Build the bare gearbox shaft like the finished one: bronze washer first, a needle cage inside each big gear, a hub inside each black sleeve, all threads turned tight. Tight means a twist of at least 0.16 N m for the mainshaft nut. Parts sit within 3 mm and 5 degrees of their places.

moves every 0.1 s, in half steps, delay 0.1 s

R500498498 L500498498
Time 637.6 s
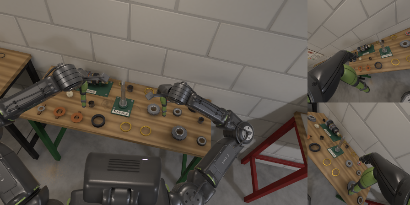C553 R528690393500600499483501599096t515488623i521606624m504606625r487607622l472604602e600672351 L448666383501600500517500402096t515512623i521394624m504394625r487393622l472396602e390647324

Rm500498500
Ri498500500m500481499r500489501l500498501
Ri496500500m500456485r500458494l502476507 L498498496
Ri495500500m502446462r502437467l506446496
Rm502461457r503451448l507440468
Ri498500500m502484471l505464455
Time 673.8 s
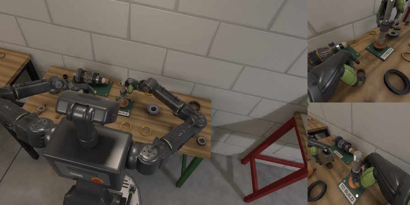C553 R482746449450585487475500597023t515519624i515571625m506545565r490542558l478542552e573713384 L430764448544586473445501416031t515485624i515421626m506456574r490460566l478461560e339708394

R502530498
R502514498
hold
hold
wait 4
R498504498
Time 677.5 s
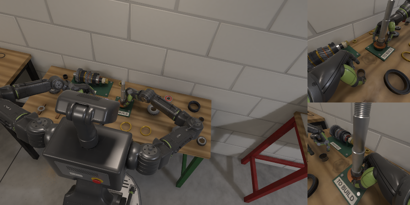C553 R482766449450585487475500597032t515514625i515579625m506544574r490541566l478539560e572723382 L430764448544586473445501416031t515485624i515421626m506456574r490460566l478461560e339708394

R562460512
R579456508t500488500i500512500
R593460495t500477499i500523499
R595470476t500476498i500523498
R593482456
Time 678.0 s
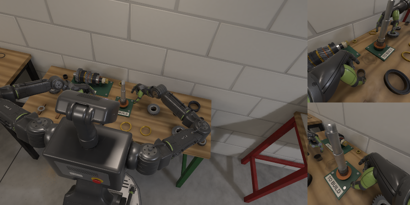C553 R499757451450585487476500597050t515502625i515592626m506544574r490540566l478539560e579717375 L430764448544586473445501416031t515485624i515421626m506456574r490460566l478461560e339708394

R588492443500502500500t500494499e546482417
R587498437e541476414
R585498437500502500500e534480411
R585500437
R585500437500500500500
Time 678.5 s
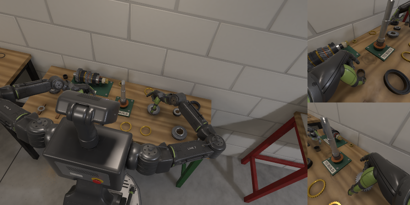C553 R523755437449585488477500597072t515487623i515605624m506544574r490540566l478539560e591712353 L431764448544586473445501416031t515485624i515421626m506456574r490460566l478461560e339708394

R585498437502500498500
R585498437
R585498437500502500500
R585498437
R583500438
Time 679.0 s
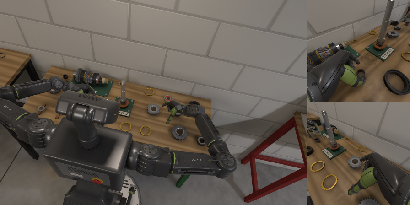C553 R544755423450586490478499598072t515488623i515605624m506544574r490540566l478539560e594706329 L431764448544586473445501416031t515485624i515421626m506456574r490460566l478461560e340708394

R581502440500500498500
R576508445
R560522457500502500500
R539540469
R521544483
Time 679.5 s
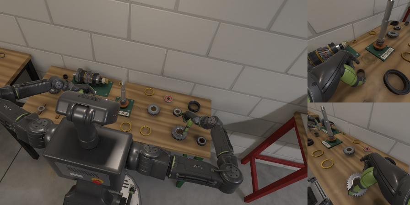C553 R566757406449586491480499598072t515488623i515605624m506544574r490540566l478539560e593698315 L431764448544586473445501416031t515485624i515421626m506456574r490460566l478461560e340708394

R509538494
R502524500
hold
hold
Rt500502501i500499501
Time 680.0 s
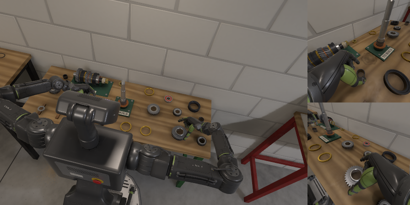C553 R569765404449586491480499598072t515488623i515605624m506544574r490540566l478539560e593699316 L431764448543586473445501416031t515485624i515421626m506456574r490460566l478461560e340708394

hold
hold
hold
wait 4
R496498501
hold
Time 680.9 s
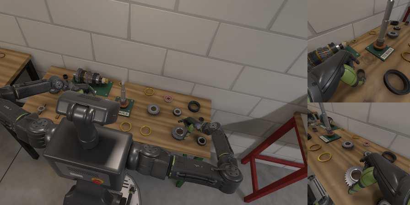C553 R569765404449586491480499598068t515490624i515602625m506544574r490540566l478539560e593699316 L431764448543586473445501416031t515485624i515421626m506456574r490460566l478461560e340708394

hold
hold
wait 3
R499514504
R497528507
R497538505
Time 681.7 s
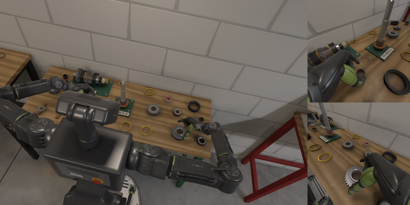C553 R569765404449586491480499598068t515490624i515602625m506544574r490540566l478539560e593699316 L431764448543586473445501416031t515485624i515421626m506456574r490460566l478461560e340708394

R500542502
R500538500
R500528500
R500514500
hold
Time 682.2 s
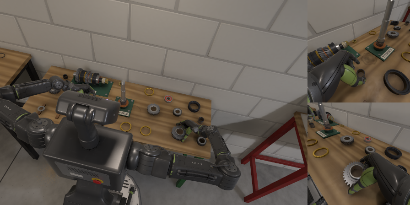C553 R569776405449585491480499598068t515489623i515602625m506544574r490540566l478539560e594703320 L431764448543586473445501416031t515485624i515421626m506456574r490460566l478461560e340708394

hold
Rt499502501i500495501
hold
Rt499509502i500495501
Rt500527504i501479503m500500498r500501498l501501498
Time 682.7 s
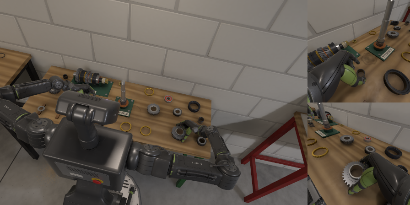C553 R569777406449586491480498598067t516489623i515599626m506544574r490540566l478539560e594703320 L431764448544586473445501416031t515485624i515421626m506456574r490460566l478461560e340708394

Rt501544503i502463501m500500497r500500497
Rt501549501i502456499m500500497r500500497l501500497
Rt501549501i502457499m500500497r500500497l501500497
Ri502457499m500500497r500500497
R497504496i502456499m500500497r500500497l500500498
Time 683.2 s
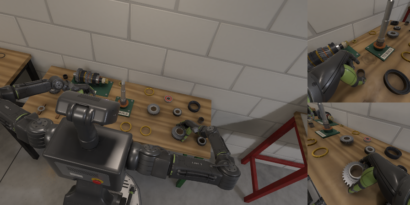C553 R569776406449586491480498598064t516492624i516598626m506544570r490540563l479539556e594703320 L431764448544586473445501416031t515485624i515421626m506456574r490460566l478461560e340708394

Ri502456499m500500497r500500497l500500498
hold
R497500496i501456499m500500497r500501497l500501498
R497486496
R496468499
R489438504t504546500i503456499m500501498r500501499l500501499
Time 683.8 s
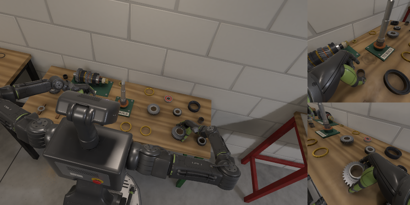C553 R569776405449586491480498598062t514493625i515598626m506544565r490541557l478540552e594702320 L431764448543586473445501416031t515485624i515421626m506456574r490460566l478461560e340708394

R476420511t503542498i502462496
R455416522t504542498i502472496r500501499l500501499
R439422529500498500500t504539482i505470481r500501499
R430430535500498500500t505541476i508463476r499501499
R454458524t499497501i499504502m500500503r500500502l501499502
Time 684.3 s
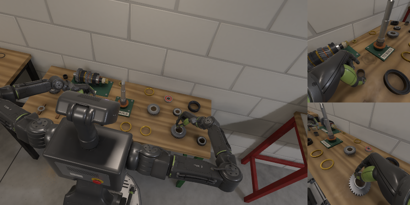C553 R560757410449586491479498598000t516542624i518551624m506545563r490542556l478542551e593700318 L431764448543586473445501416031t515485624i515421626m506456574r490460566l478461560e340708394

R483486508t500500501i499501502m500499512r500498510l501497509
R498498498t501504499i500497499m500499511l501498508
Rt503522491i504479490m500500504r500499504l500499503
Rt503525489i505476488m500500496r500500498l501500498
Rt502514495i502487495m500500496r500500498l501500498
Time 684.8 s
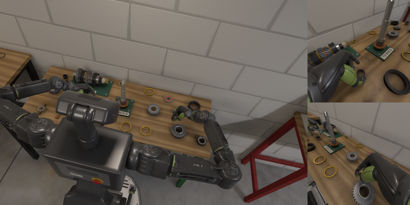C553 R554752413449586490479499598000t515542624i517551625m506544573r490540565l479539559e594701320 L431764448543586473445501416031t515485624i515421626m506456574r490460566l478461560e340708394

R500498500t501482503i499518504m500500501l501500500
Rt501452501i497547501m500500504r500500502l500500502
Rt501448499i498551498m500500504
Ri500533495r500500502l500500502
Ri501512497
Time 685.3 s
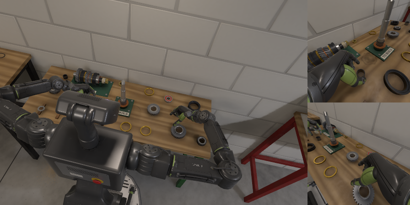C553 R554752413449586490479499598050t515503627i514593627m506544573r490540565l479539558e594701320 L431764448543586473445501416031t515485624i515421626m506456574r490460566l478461560e340708394

Rr500500501
hold
hold
Rt500501500
hold
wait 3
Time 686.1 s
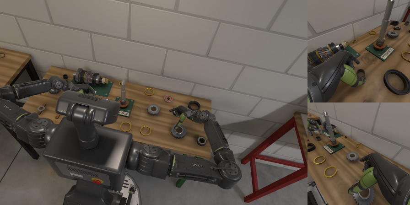C553 R554752413449586490479499598069t515490623i515604624m506544574r490540566l479539560e594701320 L431764448543586473445501416031t515485624i515421626m506456574r490460566l478461560e340708394

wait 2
R513502493t500498500i500501500
R530506488
R547518482
R555528480
R546542484
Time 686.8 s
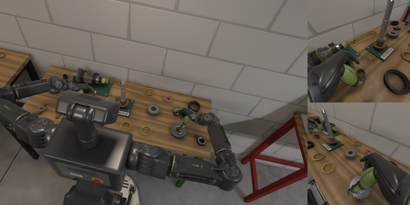C553 R560754411449586491479498598070t515488623i515604624m506544574r490540566l479539560e593700318 L431764448544586473445501416031t515485624i515421626m506456574r490460566l478461560e340708394

R529548490
R513542495
R504530499500502498500
R500516500
hold
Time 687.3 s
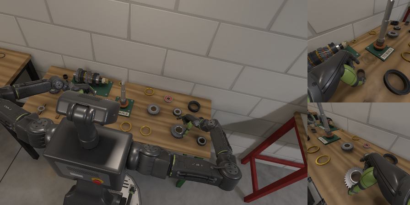C553 R567765408449586491480499598070t515488623i515604624m506544574r490540566l479539560e593701319 L431764448543586473445501416031t515485624i515421626m506456574r490460566l478461560e340708394

hold
Rt500501501i500501500
hold
hold
hold
Ri500499500
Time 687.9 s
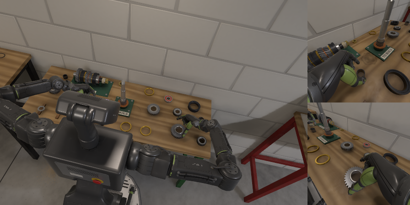C553 R567766408450586491480499598070t515489623i515604624m506544574r490540566l479539560e593701319 L431764448543586473445501416031t515485624i515421626m506456574r490460566l478461560e340708394

hold
hold
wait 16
R500512498
R500526498
R500536500
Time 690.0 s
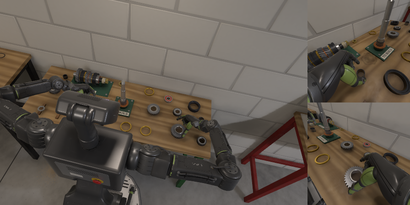C553 R567767408450586491480499598069t515489623i515603624m506544574r490540566l479539560e593701319 L431764448543586473445501416031t515485624i515421626m506456574r490460566l478461560e340708394

R498540500
R498536498
R500526498
R500514498
hold
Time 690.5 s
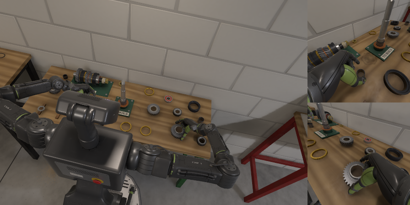C553 R568776408450586491480499598069t515489623i515603624m506544574r490540566l479539560e594704322 L431764448543586473445501416031t515485624i515421626m506456574r490460566l478461560e340708394

Rm500500501
R498500500t499503501i500492501
Ri500490501
hold
Rt500518504i501484503m500500499r500500499l500500499
Rt500536504i501467501m500500497r500500497l500500497
Rt501550500i503453496m500500497
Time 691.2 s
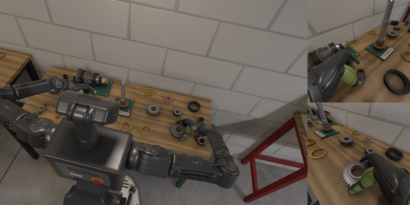C553 R567777408450586491480499598064t515491624i515598625m506543573r490540566l479539559e594704322 L431764448543586473445501416031t515485624i515421626m506456574r490460566l478461560e340708394

Rm500500497r500500497l501501497
Ri503453495m500500497r500500497
Rm500500497r500500497l501501498
Rm500500497r500500497l500500498
hold
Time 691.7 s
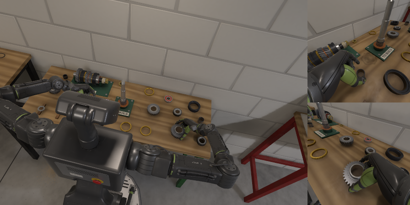C553 R567777408450586491480499598061t515494625i514597625m506543568r490540561l479540555e594704322 L431764448543586473445501416031t515485624i515421626m506456574r490460566l478461560e340708394

R500496500m500500497r500501497l500500498
R498482500
R496460503
R487426507t503546499m500501498r499501499l500501499
R472398512
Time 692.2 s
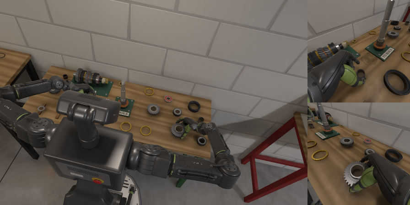C553 R567772408450586490480499598061t513494625i513597625m506544564r490541557l479540552e594703321 L431764448543586473445501416031t515485624i515421626m506456574r490460566l478461560e340708394

R450398523
R431410531500498502500m500501500r500501499l500501499
R420422537
R416426540
R414426540
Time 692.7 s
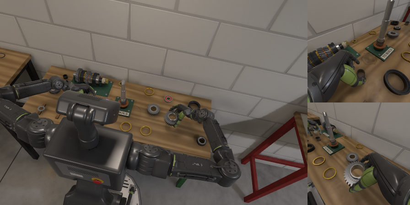C553 R551750416450586490479499598062t513494625i513597625m506545563r490542556l478542551e594702322 L431764448543586473445501416031t515485624i515421626m506456574r490460566l478461560e340708394

R416426538500498500500
R416426536e499514572
R416426536500500502500e496506577
R416426538500500502500e491504584
R416428538e486498589
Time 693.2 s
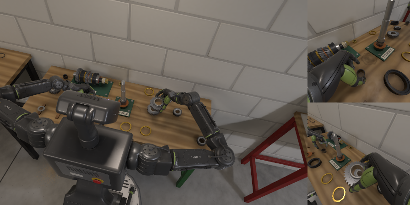C553 R529732427450586489478499597062t513494625i513597625m506545563r490542556l478542551e594707340 L431764448543586473445501416031t515485624i515421626m506456574r490460566l478461560e340708394

R416428538500498502500e477490597
R416428536
R416428536
R416428538
R412440539500498500500
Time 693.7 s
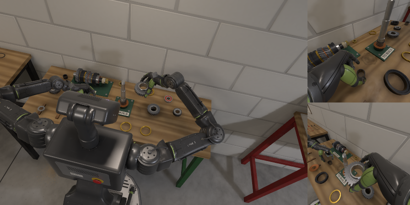C553 R506715438450586489477499597062t513494625i513597625m506545563r490542556l478542551e587704365 L431764448544586473445501416031t515485624i515421626m506456574r490460566l478461560e339708394

R409452542
R413472541
R423496534502500502500e449486558
R448522523
R472544512
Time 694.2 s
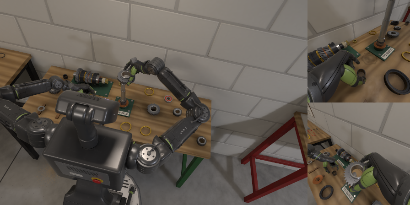C553 R483709448450586488475499597062t513494625i513598625m506545563r490542556l478542551e572698387 L430764448544586473445501416031t515485624i515421626m506456574r490460566l478461560e339708394

R493560504
R500566498t504545500i505451496r500501500
R504568497
R502574498
R504576499e506534489
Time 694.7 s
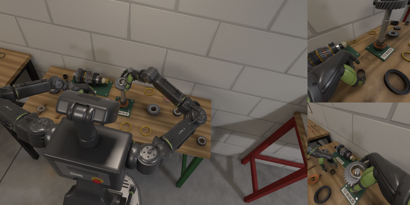C553 R481727450450586489476499597062t513494625i513597625m506545563r490543556l478542551e571706388 L431764448544586473445501416031t515485624i515421626m506456574r490460566l478461560e339708394

R504576497
R504574497
R502576498
R504570499
R504560497
